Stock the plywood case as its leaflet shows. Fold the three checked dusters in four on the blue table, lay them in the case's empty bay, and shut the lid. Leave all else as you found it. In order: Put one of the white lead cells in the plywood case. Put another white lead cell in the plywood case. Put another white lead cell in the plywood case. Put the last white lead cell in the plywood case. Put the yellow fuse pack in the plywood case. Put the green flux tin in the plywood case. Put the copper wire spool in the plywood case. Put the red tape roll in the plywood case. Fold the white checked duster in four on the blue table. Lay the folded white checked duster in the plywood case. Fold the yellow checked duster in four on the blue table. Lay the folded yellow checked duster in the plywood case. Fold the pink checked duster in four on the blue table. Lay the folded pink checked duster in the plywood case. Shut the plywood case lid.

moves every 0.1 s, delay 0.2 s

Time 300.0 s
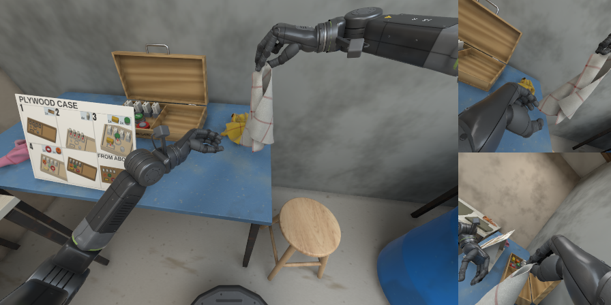C547 R521544374437577511424436514000t515542624i524547625m506548626r490543556l478542551e594519296 L492595353593534516517500401026t515473624i521433625m504433626r488432622l472430609e408615266 E500542

hold
hold
hold
hold
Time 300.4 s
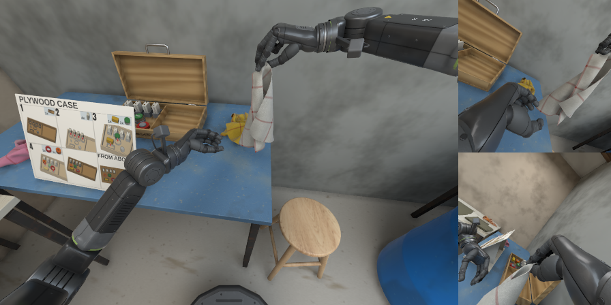C547 R521544374437577511424436514000t515542624i524547625m506548626r490543556l478542551e594519296 L492595353593534516517500401026t515473624i521433625m504433626r488432622l472430609e408615266 E500542

hold
hold
hold
hold
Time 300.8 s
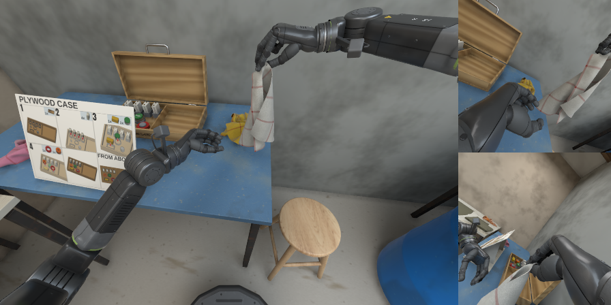C547 R521544374437577511424436514000t515542624i524547625m506548626r490543556l478542551e594519296 L492595353593534516517500401026t515473624i521433625m504433626r488432622l472430609e408615266 E500542

hold
hold
hold
hold
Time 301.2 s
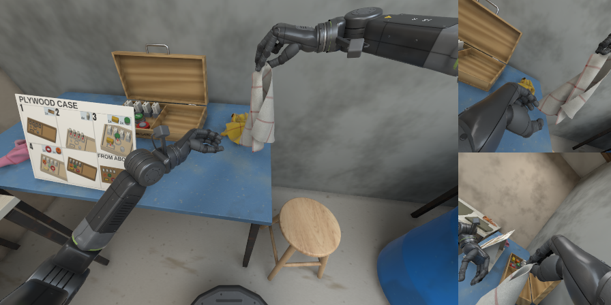C547 R521544374437577511424436514000t515542624i524547625m506548626r490543556l478542551e594519296 L492595353593534516517500401026t515473624i521433625m504433626r488432622l472430609e408615266 E500542

hold
hold
hold
hold
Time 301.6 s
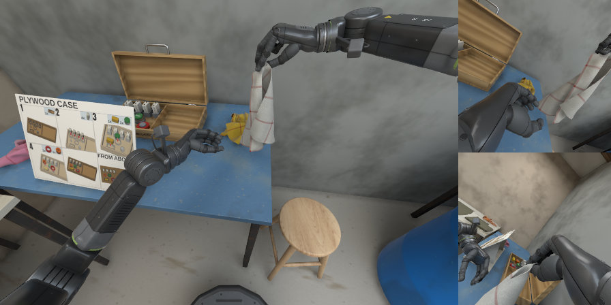C547 R521544374437577511424436514000t515542624i524547625m506548626r490543556l478542551e594519296 L492595353593534516517500401026t515473624i521433625m504433626r488432622l472430609e408615266 E500542

hold
hold
hold
hold
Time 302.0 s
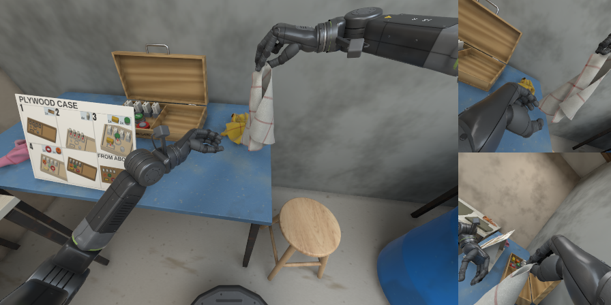C547 R521544374437577511424436514000t515542624i524547625m506548626r490543556l478542551e594519296 L492595353593534516517500401026t515473624i521433625m504433626r488432622l472430609e408615266 E500542

hold
hold
hold
hold
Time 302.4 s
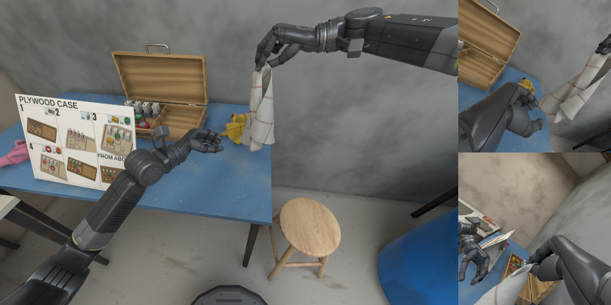C547 R521544374437577511424436514000t515542624i524547625m506548626r490543556l478542551e594519296 L492595353593534516517500401026t515473624i521433625m504433626r488432622l472430609e408615266 E500542

hold
hold
hold
hold
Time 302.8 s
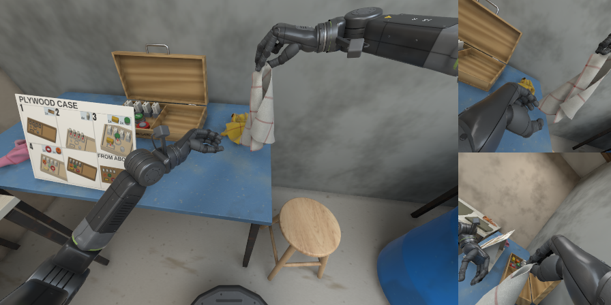C547 R521544374437577511424436514000t515542624i524547625m506548626r490543556l478542551e594519296 L492595353593534516517500401026t515473624i521433625m504433626r488432622l472430609e408615266 E500542

hold
hold
hold
hold
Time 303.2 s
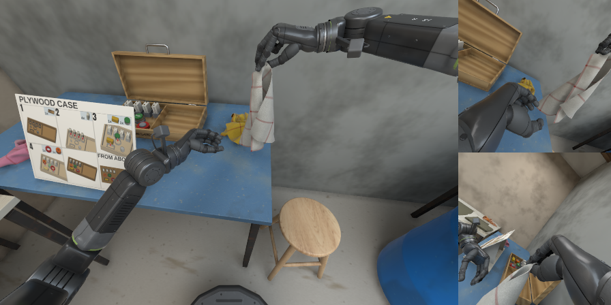C547 R521544374437577511424436514000t515542624i524547625m506548626r490543556l478542551e594519296 L492595353593534516517500401026t515473624i521433625m504433626r488432622l472430609e408615266 E500542

hold
hold
hold
hold
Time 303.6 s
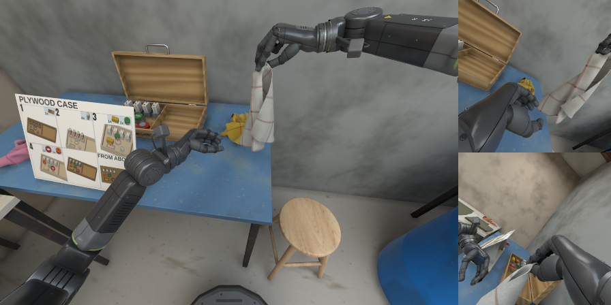C547 R521544374437577511424436514000t515542624i524547625m506548626r490543556l478542551e594519296 L492595353593534516517500401026t515473624i521433625m504433626r488432622l472430609e408615266 E500542

hold
hold
hold
hold
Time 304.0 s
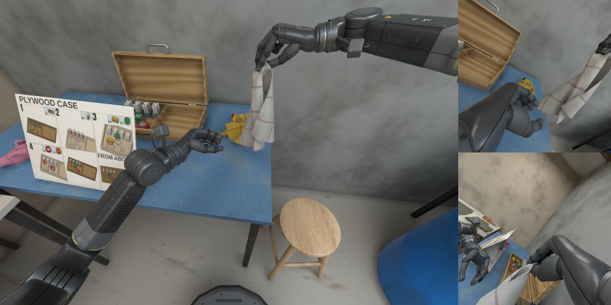C547 R521544374437577511424436514000t515542624i524547625m506548626r490543556l478542551e594519296 L492595353593534516517500401026t515473624i521433625m504433626r488432622l472430609e408615266 E500542

hold
L512504501496497497500
L525508503492494494500
L533511504489493492500
L533510504489492492500
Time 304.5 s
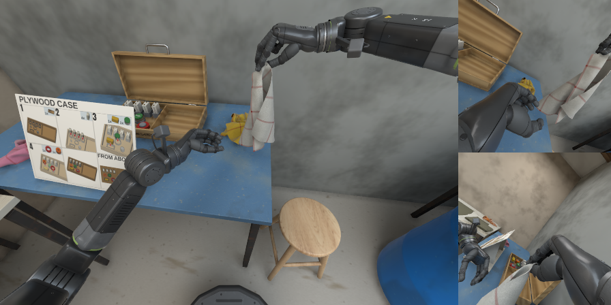C547 R521544374437577511424436514000t515542624i524547625m506548626r490543556l478542551e594519296 L493595354593533517518499402026t515473624i521433625m504432626r488432622l472430609e410616266 E500542

L530510504490493493500e539511501
L529509504491494494500e530506504
L525507504494496496500e517499509
L523505504e508496512
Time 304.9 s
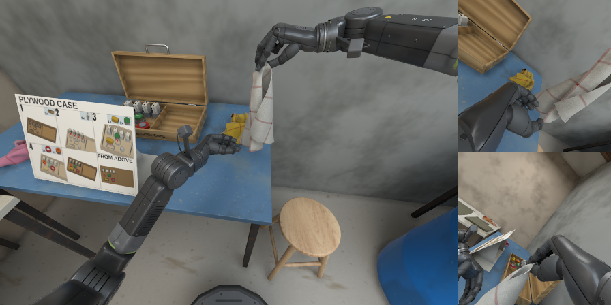C547 R521544374437577511424436514000t515542624i524547625m506548626r490543556l478542551e594519296 L506599356594526522527482405026t515473624i521433625m504432626r488432622l472430609e427622266 E500542

R499499499 L520504504e503493513
L520504504e502493514
L519502504e503492514
L518503503e503492513
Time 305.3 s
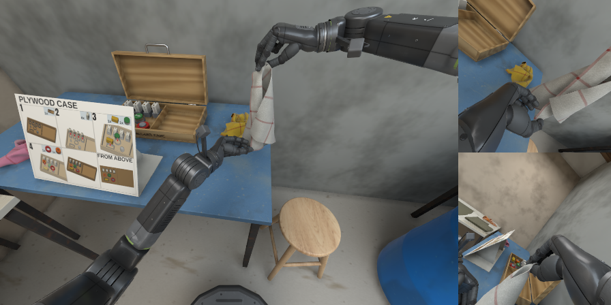C547 R521544374437577511424436514000t515542624i524547625m506548626r490543556l478542551e594519296 L516602358594524524529476408026t515473624i521433625m504432626r488432622l472430609e431621270 E500542

L511501502e502495509
Le501498504
hold
hold
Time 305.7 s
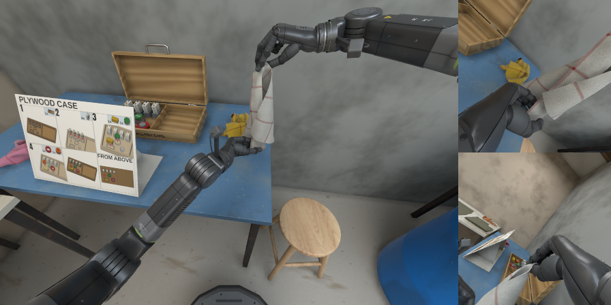C547 R521544374437577511424436514000t515542624i524547625m506548626r490543556l478542551e594519296 L523604359594524524529476407026t515473624i521433625m504432626r488432622l472430609e432618275 E500542

hold
hold
hold
hold
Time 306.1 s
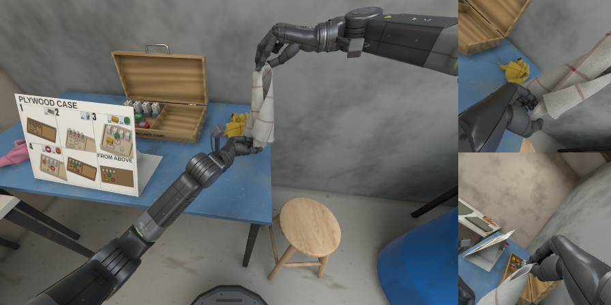C547 R521544374437577511424436514000t515542624i524547625m506548626r490543556l478542551e594519296 L523603359594524524529476408026t515473624i521433625m504432626r488432622l472430609e433618275 E500542

L498499499
hold
hold
hold
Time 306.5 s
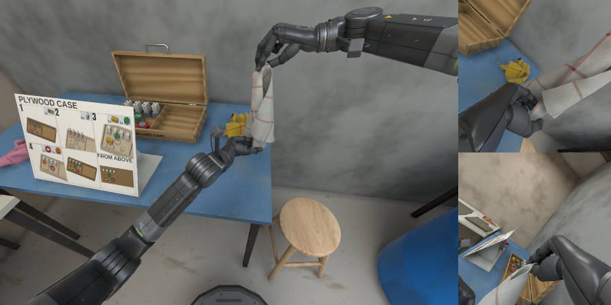C547 R521544374437577511424436514000t515542624i524547625m506548626r490543556l478542551e594519296 L523604359594524524529476408026t515473624i521433625m504432626r488432622l472430609e432618275 E500542

hold
hold
hold
hold
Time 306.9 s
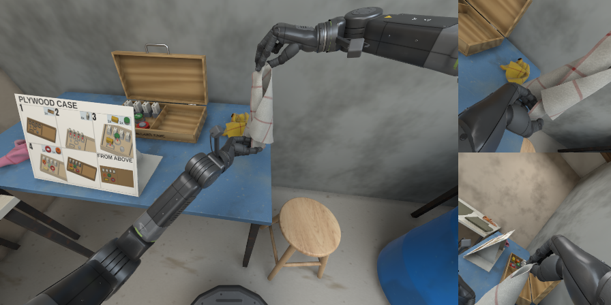C547 R521544374437577511424436514000t515542624i524547625m506548626r490543556l478542551e594519296 L523604359594524524529476408026t515473624i521433625m504432626r488432622l472430609e432618275 E500542

hold
hold
hold
hold
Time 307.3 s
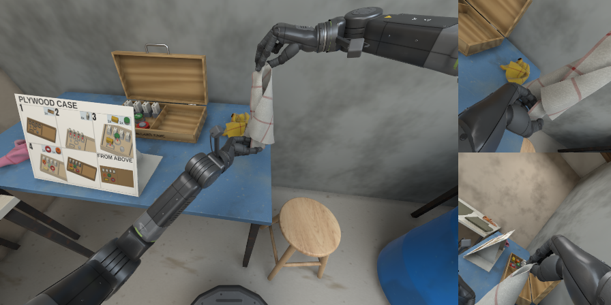C547 R521544374437577511424436514000t515542624i524547625m506548626r490543556l478542551e594519296 L523604359594524524529476408026t515473624i521433625m504432626r488432622l472430609e432618275 E500542

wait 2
L499497500t500495500i500504500m500505500r500505500l501505500
L499495501t500494500i500505500r500506500
Li500505500m500506500r500506500l500505500
Lt500495500i500505500m500506500r500506500l500505500
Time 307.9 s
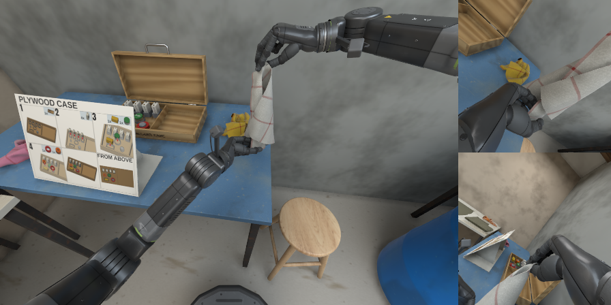C547 R521544374437577511424436514000t515542624i524547625m506548626r490543556l478542551e594519296 L523603359594524524529476408024t515472625i521434625m504434626r488434622l472431609e432618275 E500542

Lt500495500i500505500m500506500r500506500
Lt500495500i500505500m500506500r500506500l500505500
Lt500495500i500506500m500506500r500506500l500505500
Lt500495500i500506500m500506500r500506500l500505500
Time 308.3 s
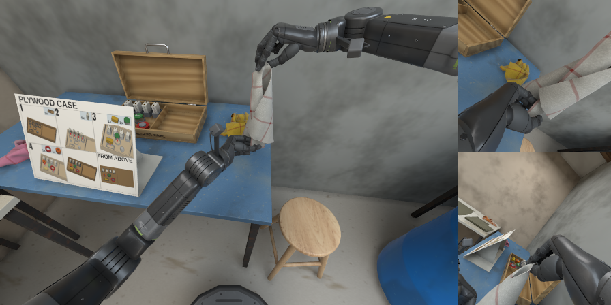C547 R521544374437577511424436514000t515542624i524547625m506548626r490543556l478542551e594519296 L523603360594524524529476408009t515465625i521440626m504442626r488442622l472438609e432618276 E500542

Lt500495500i500506500m500506500r500506499l500505500
Lt500494499i500506499m500506499r500505499l500505500
Lt500493499i500507498l500505500
Lt500492498r500502500l500505500
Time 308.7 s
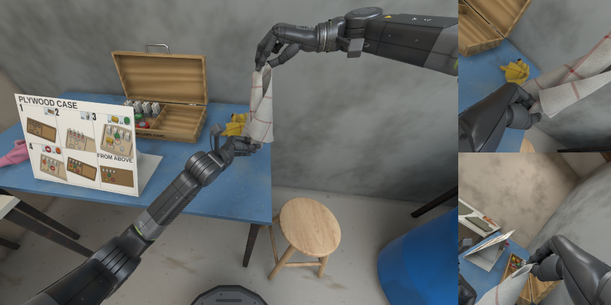C547 R521544374437577511424436514000t515542624i524547625m506548626r490543556l478542551e594519296 L523603360594524524529476408000t515461625i521446626m504449626r488450622l472444609e432618276 E500542

Lt501482493i499511496m501506497
Lt503472487i498517493m501509495
Lt503469485i497519492m501510495
hold
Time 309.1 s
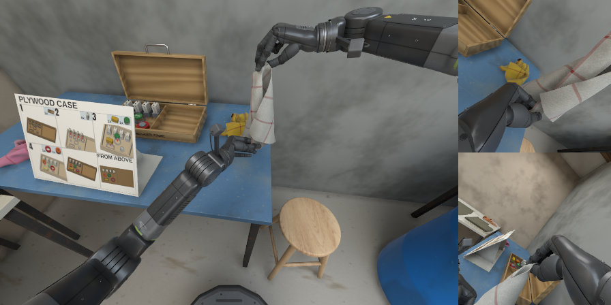C547 R521544374437577511424436514000t515542624i524547625m506548626r490543556l478542551e594519296 L523603360594524524529476408000t515460625i522448626m504451626r488453621l472450609e432618276 E500542

Lt503471486
Lt503471486
hold
hold
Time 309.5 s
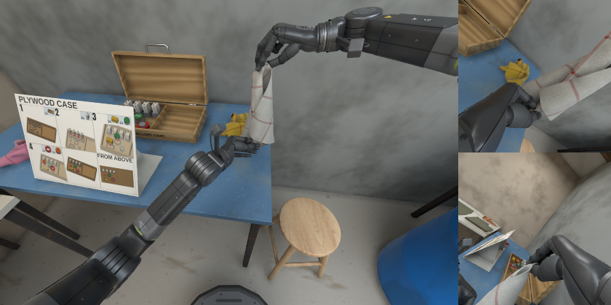C547 R521544374437577511424436514000t515542624i524547625m506548626r490543556l478542551e594519296 L523603360594524524529476407000t516457624i524449626m503454625r488453621l472451609e432618276 E500542

hold
hold
hold
hold
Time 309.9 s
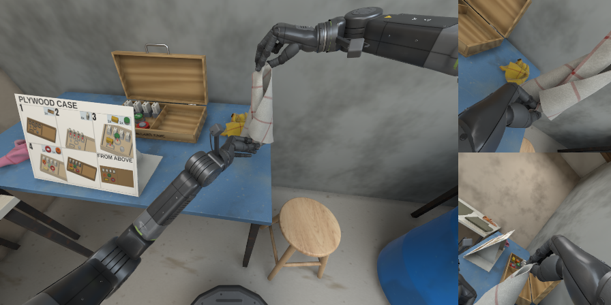C547 R521544374437577511424436514000t515542624i524547625m506548626r490543556l478542551e594519296 L523603360594524524529476407000t516457624i524449626m503454625r488453621l472451609e432618276 E500542

hold
hold
hold
hold
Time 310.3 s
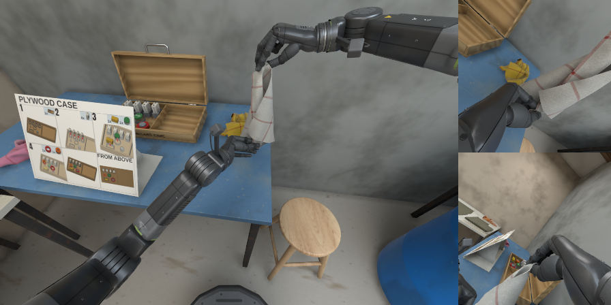C547 R521544374437577511424436514000t515542624i524547625m506548626r490543556l478542551e594519296 L523603360594524524529476408000t516457624i524449626m503454625r488453621l472451609e432618276 E500542

hold
hold
hold
hold
hold
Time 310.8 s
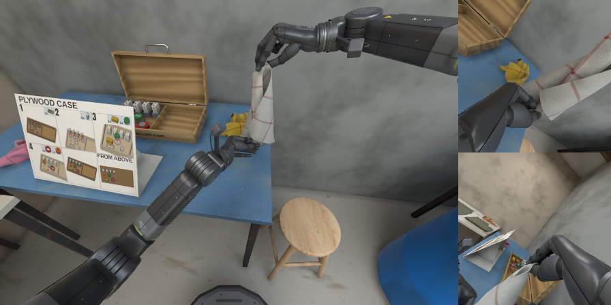C547 R521544374437577511424436514000t515542624i524547625m506548626r490543556l478542551e594519296 L523603360594524524529476408000t516457624i524449626m503454625r488453621l472451609e432618276 E500542

hold
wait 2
R501501497 L490497501501502505500
R504503495 L481496502503504510500
R506504494 L475494503504505513500
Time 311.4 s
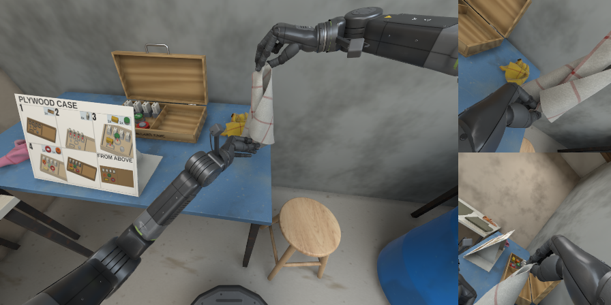C547 R521544374437577511424436514000t515542624i524547625m506548626r490543556l478542551e594519296 L523603360594524524529476407000t516457624i524449626m503454625r488453621l472451609e432618276 E500542

R505504495 L477495502503505513500
R505504495 L477494502503505513500
R505505495 L477495502503505513500e474479512
R506505494 L477494502503505513500
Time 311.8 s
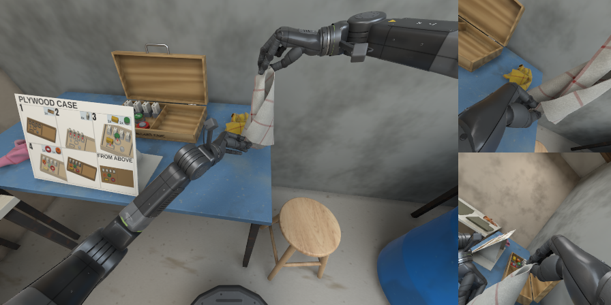C547 R523546373437577511424436514000t515542624i524547625m506548626r490543556l478542551e597520295 L515602361591537520527484405000t516456624i524449626m503455625r488453621l472451609e423612280 E500542

R506505494500499500500 L478493503503505513500
R506505493 L479491502503506513500
R506505493 L481489502503505513500
R507505493 L482486501503505513500
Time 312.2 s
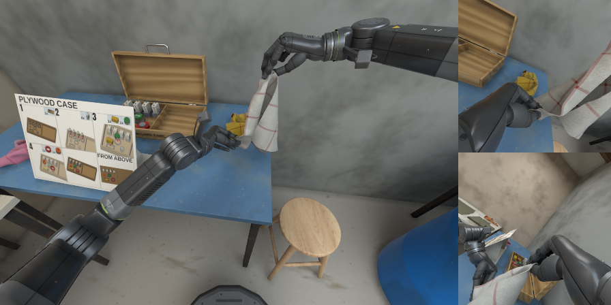C547 R525549371437577511424436514000t515542624i524547625m506548626r490543556l478542551e599521293 L506601362584552516523492403000t516456624i524448626m503455625r488453621l472451609e414605284 E500542

R507505492 L484484501503505513500
R508506492 L485482501503505513500
R507506491 L485481501503505513500
R507506491 L486481501503505513500
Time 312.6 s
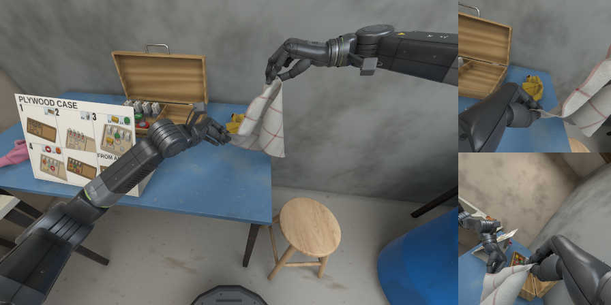C547 R528551369437577511424436513000t515542624i524547625m506548626r490543556l478542551e603522292 L498597363574566512517500401000t515456624i525448626m503455625r488453621l472451609e408596288 E500542

R507505491e511508494 L485480501503506514500
R507505492e511511495 L486480501503506514500
R508506492 L486480501503505513500
R507506492 L488481500503505513500
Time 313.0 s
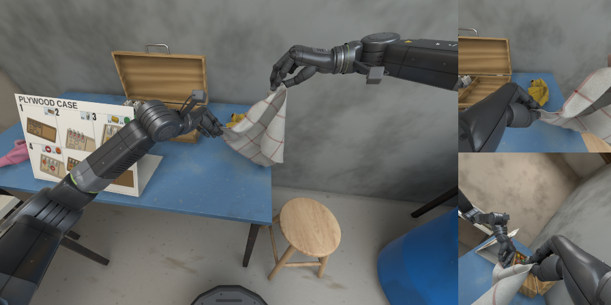C547 R531554366437577511424436513000t515542624i524547625m506548626r490543556l478542551e607523289 L492590364562578511509507401000t515455624i525448626m503455625r488453621l472451609e405587292 E500542

R507505492 L489480500504505513500
R506505491 L492480499504505513500e499476509
R506505492 L494480498503505513500
R505505492 L496479498503505513500
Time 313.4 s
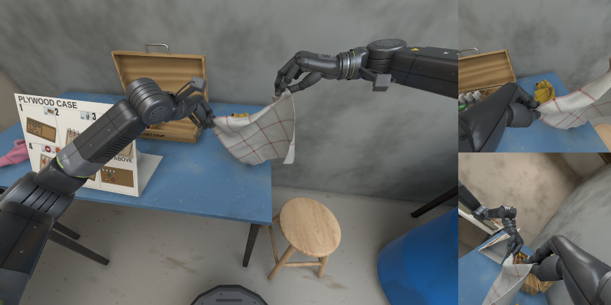C547 R534556363437577511424436513000t515542624i524547625m506548626r490543556l478542551e610526287 L487583364548587511500512401000t515455624i525448626m503454625r488453621l472451609e403579296 E500542

R505506492 L498479497503505513500
R504505492 L498479497503505513500
R504504492 L498479497503505513500
R505504492 L497479498503505513500
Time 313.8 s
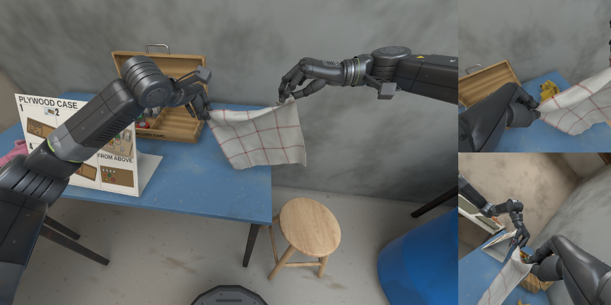C547 R537559360437577511424436513000t515542624i524547625m506548626r490543556l478542551e613527284 L484576364532594512491516402000t515455624i525448626m503454625r488453621l472451609e404570299 E500542

R504505492 L498479497503505513500
R505505492 L498480497503505513500
R504505493 L498481497503505513500
R502502494 L498486498503503508500
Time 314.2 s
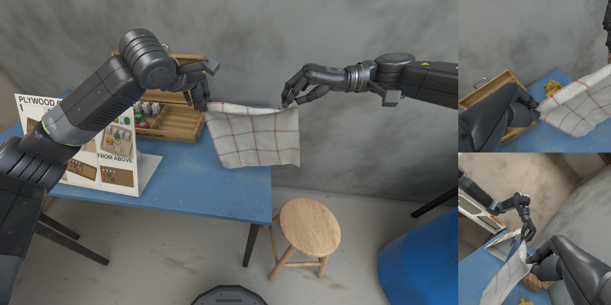C547 R539561357437577511424436513000t515542624i524547625m506548626r490543556l478542551e616528282 L483568363516598514481517403000t515455624i525448626m503454625r488453621l472451609e407562303 E500542

R500500497
L498499499
L498499500500500500500
hold
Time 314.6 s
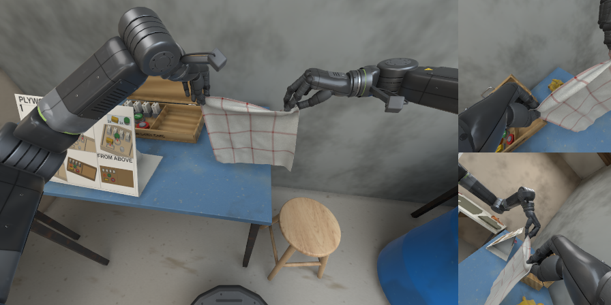C547 R540563356437577511424436513000t515542624i524548625m506548626r490543556l478542551e617529280 L482563363505598517475518405000t515455624i525448626m503454625r488453621l472451609e408556304 E500542

L499499499
hold
hold
hold
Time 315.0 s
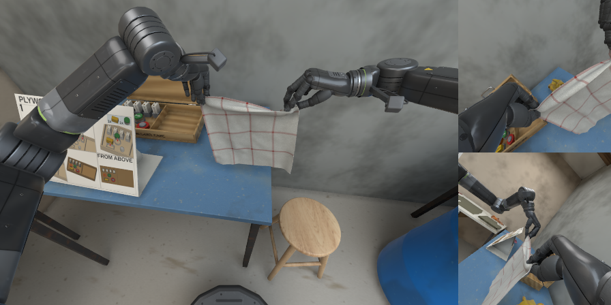C547 R540563356437577511424436513000t515542624i524548625m506548626r490543556l478542551e617529280 L482563363505598517475518405000t515455624i525448626m503454625r488453621l472451609e409556304 E500542

hold
hold
hold
hold
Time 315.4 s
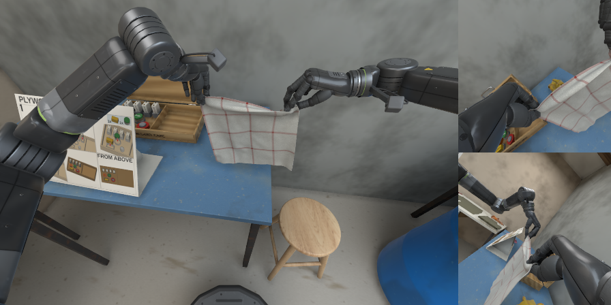C547 R540563356437577511424436513000t515542624i524548625m506548626r490543556l478542551e617529281 L482563363505598517475518405000t515455624i525448626m503454625r488453621l472451609e409556304 E500542

hold
hold
hold
hold
